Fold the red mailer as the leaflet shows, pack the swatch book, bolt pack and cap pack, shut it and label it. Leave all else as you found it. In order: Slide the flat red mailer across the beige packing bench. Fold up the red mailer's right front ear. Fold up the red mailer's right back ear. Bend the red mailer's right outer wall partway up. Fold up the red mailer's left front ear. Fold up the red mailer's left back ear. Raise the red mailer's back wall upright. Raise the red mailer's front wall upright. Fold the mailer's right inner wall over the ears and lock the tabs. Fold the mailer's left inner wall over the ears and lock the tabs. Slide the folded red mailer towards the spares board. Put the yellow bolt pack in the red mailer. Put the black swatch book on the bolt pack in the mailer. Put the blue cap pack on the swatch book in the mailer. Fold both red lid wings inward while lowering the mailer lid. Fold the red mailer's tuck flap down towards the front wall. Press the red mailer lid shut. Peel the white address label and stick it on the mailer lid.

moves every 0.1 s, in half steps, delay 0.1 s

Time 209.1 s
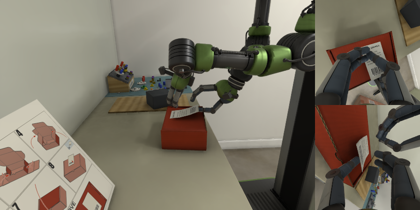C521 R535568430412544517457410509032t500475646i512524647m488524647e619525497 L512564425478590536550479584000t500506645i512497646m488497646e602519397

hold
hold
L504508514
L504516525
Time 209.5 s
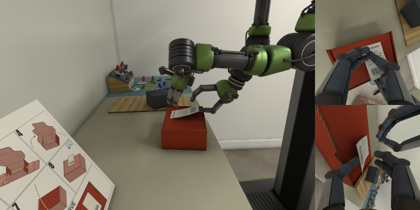C521 R535568430412544517457410509032t500475645i512524647m488524647e619525497 L512564425478590536550479584000t500506645i512497646m488497646e602519397

R502500501t500500501 L505526538
L503530541
L504536540
R502500501 L504540533
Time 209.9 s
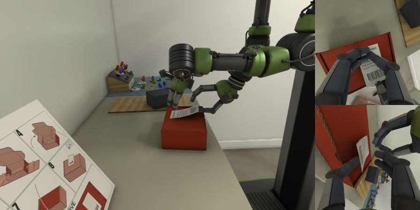C521 R535568430412544517457410509032t500475646i512524647m488524647e619525497 L512569431478591536550479584000t500506645i512497646m488497646e603520398

R502502501 L504542521
L503540511
L501532505
R502500501 L501522503
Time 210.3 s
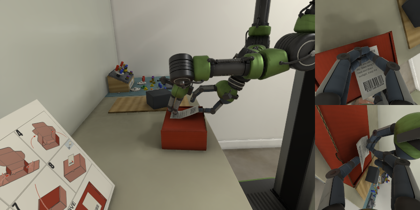C521 R535569430412544517457410509032t500475646i512524647m488524647e619525497 L513575434478590536550479584000t500506645i512497646m488498645e603520399

hold
Lm500499502
L505514503498500499500i500502500
Rt500501499
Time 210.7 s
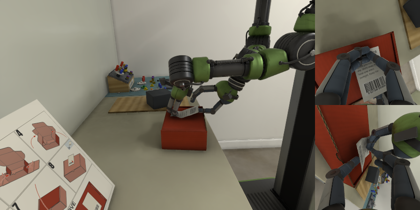C521 R535569430412544517457410509032t500474646i512524647m488524647e619525497 L512576433477590536550479584000t500507645i512497646m488501643e602519399

L507512504t500498499m500497503
hold
hold
L507514504
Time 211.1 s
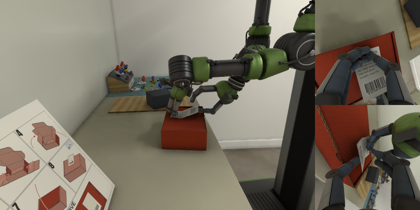C521 R535569430412544517457410509032t500475645i512524647m488524647e619525497 L512576433477591536550479584000t500507645i512497646m488501643e602519399

L507518504t500498499
L505520503m500496503
L505522503
Lt500494497i500504498m500498502
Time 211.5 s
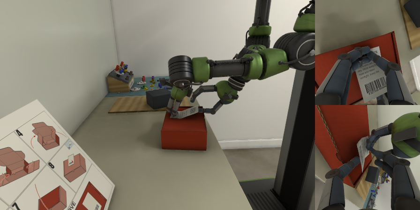C521 R535569430412543517457410509032t500475645i512524647m488524647e619525497 L512576433477591536550479584000t500508645i512498646m488502642e601519399

Lt500490496i500507497m500501502
L507520504
Lt500490496
Lt500489496m500501501
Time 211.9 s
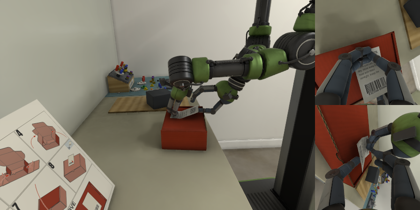C521 R535569430412544517457410509032t500475645i512524647m488524647e619525497 L512577433477590536550479584000t500508644i512500645m488503642e601519399

hold
Rt500500501
R506500501
R511500502
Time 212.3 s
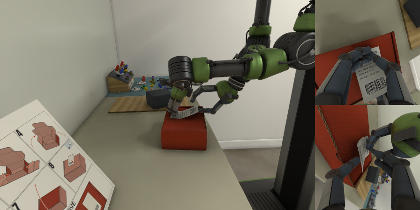C521 R535569430412544517457410509032t500475646i512524647m488524647e619525497 L512577433477590536550479584000t500507644i512500645m488502642e601519399

R513500501
R514498499
R514498499t500500499
R513500498
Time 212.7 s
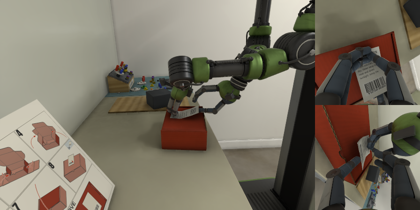C521 R537569430412544517457410509032t500475646i512524647m488524647e620525497 L512577433477590536550479584000t500507644i512500645m488502642e601519399

R513500498
R510500499
hold
R503500502
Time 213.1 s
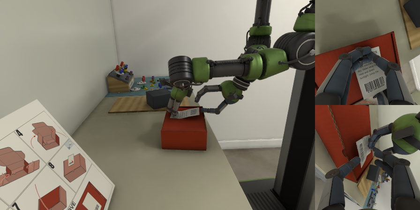C521 R539569429412544517457410509032t500475645i512524647m488524647e620525498 L512577433477590536550479584000t500507644i512500645m488502642e601519399

hold
hold
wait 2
R497500501
hold
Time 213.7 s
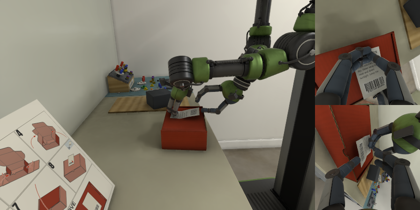C521 R539569429412544517457410509032t500475645i512524647m488524647e620525498 L512577433477590536550479584000t500507644i512500645m488502642e601519399

hold
hold
R522496506t500496500i500504500m500505500 L508504502
R545492510t500487500i500513500m500513500 L511490502
R567482528t500482500i500518500m500519500 L511474502m500502501
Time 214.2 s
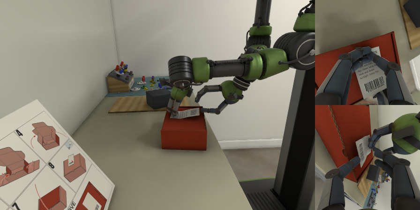C521 R540569430412544517457410509036t500473645i512526647m488526647e621526499 L512576433477591536550479584000t500506644i512500646m488502642e602519399

R575472547m500515500 L513462501i500505497
R572462566 L525464496
R562458579 L538482495
R553456587 L535508495
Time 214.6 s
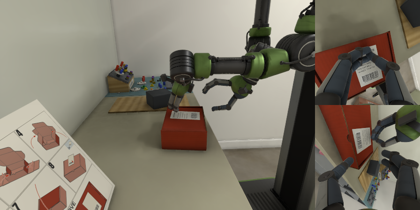C521 R551565435412544517457410509067t500457645i512541647m488542647e626526507 L514572433478591536550479584000t500505644i512499646m488500644e604520399

R546456588i500501500 L520524498
R537462575 L507536500
R528472559 L503532499t500497499i500501500m500500501
R518482536 L504504500t500499500i500499500m500498501
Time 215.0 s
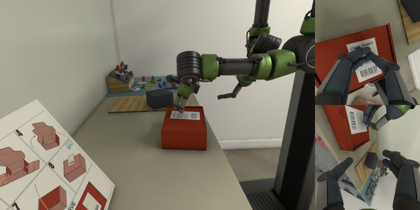C521 R559557451412544517457410509069t500456645i512542647m488543647e632525524 L518575433478591536550479584000t500505644i512499646m488500645e608522399

L510474499t500499499
L523470497t500499499
L531480495
R503500499 L531504495i500501499
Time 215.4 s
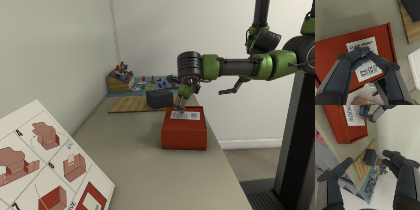C521 R561556454412544517457410509069t500456645i512543647m488543647e633524526 L519573433478591536550479584000t500506645i512497646m488499645e609522399

L520520498
L509530501i500501500
L504528500m500498501
L504500500
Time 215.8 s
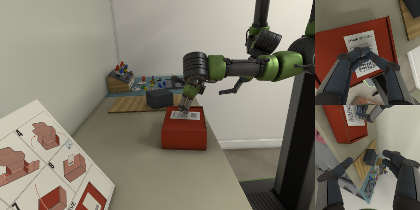C521 R561556454412544517457410509069t500456645i512543647m488543647e633524526 L523576432478591536550479584000t500507645i512497646m488499645e613523399

L509472501
L522468499
L530480497
L531504495
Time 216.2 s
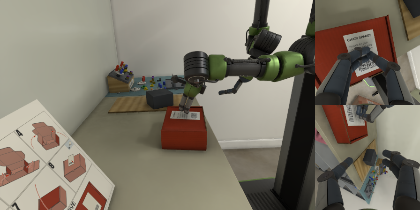C521 R561556454412544517457410509069t500456645i512543647m488543647e633524526 L524573432478591536550479584000t500507645i512497646m488498645e614523399

L520520498
L508530498
L503528499m500499500
L504500500
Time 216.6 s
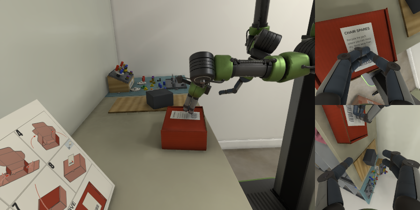C521 R561556454412544517457410509069t500456645i512543647m488543647e633524526 L528576431478591536550479584000t500507645i512497646m488498645e618524399

L511472502
L521468501
L530480497
L528504496
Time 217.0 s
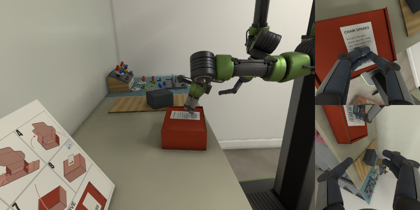C521 R561556454412544517457410509069t500456645i512543647m488543647e633524526 L529573431478591536550479584000t500507645i512497646m488498645e619524399

L518520497
L508530498
L503528499t500498499
L503498499m500500501
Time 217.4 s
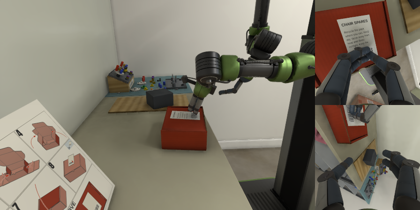C521 R561556454412544517457410509069t500456645i512543647m488543647e633524526 L532576430478591536550479584000t500507645i512497646m488498645e622525399

L504464500
L505440503
L503428499
L498438485504496500500t500506501i500493501m500492501
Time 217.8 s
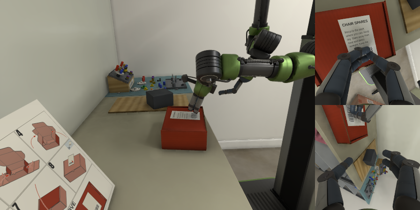C521 R561556454412544517457410509069t500456645i512543647m488543647e633524526 L532572430478591536549479584000t500507645i512497646m488498646e622525399

L490450466507492500500t500520502i500478502m500477502
L486460452511490497500t500528501i500473501m500474501
L485462447511488497500t500524500i500476500m500476500
L485464447511488497500i500483499m500484499
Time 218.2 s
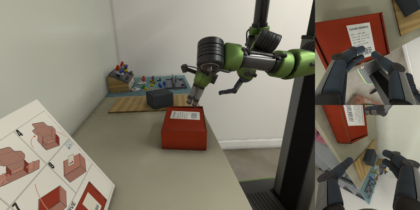C521 R561556454412544517457410509069t500456645i512543647m488543647e633524526 L531563426477590538547476585025t500523646i512481648m488481647e621525398

L485464447509488496500
L485464447509488496500
L484466449509488496500m500498500
L487466448510488499500
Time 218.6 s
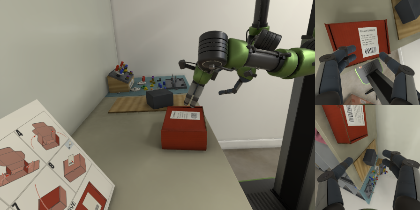C521 R561556454412544517457410509069t500456645i512543647m488543647e633524526 L528556416476587542539469587055t500537646i512465647m488465647e618524395

L486466450510488499500
L489470456508490498500
L492476467505492499500
L495486481
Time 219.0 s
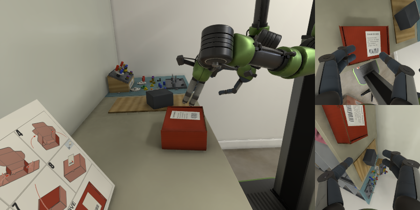C521 R561556454412544517457410509069t500456645i512543647m488543647e633524526 L525551409474585545534464587055t500537646i512464647m488465647e616523393

hold
hold
L502498501500500500500
hold
hold
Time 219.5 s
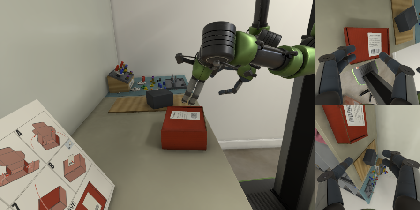C521 R561556454412544517457410509069t500456645i512543647m488543647e633524526 L524550406473585546532463587055t500537646i512464647m488465647e615523392

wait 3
R504498500
hold
hold
R502500501
hold
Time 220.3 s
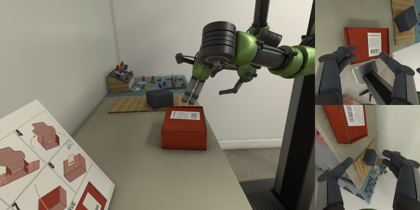C521 R561556454412544517457410509069t500456645i512543647m488543647e632524526 L524550406473585546532463587055t500537646i512464647m488465647e615523392

hold
hold
hold
hold
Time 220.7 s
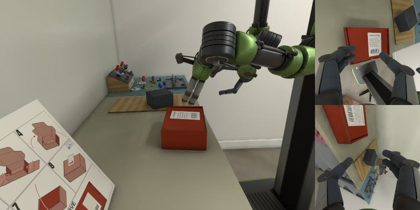C521 R561556454412544517457410509069t500456645i512543647m488543647e632524526 L524550406473585546532463587055t500537646i512464647m488465647e615523392

hold
hold
hold
hold
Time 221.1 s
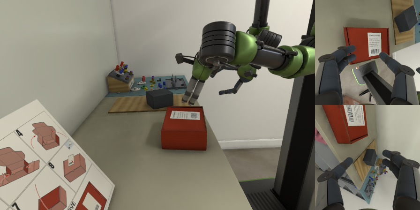C521 R561556454412544517457410509069t500456645i512543647m488543647e632524526 L524550406473585546532463587055t500537646i512464647m488465647e615523392

done
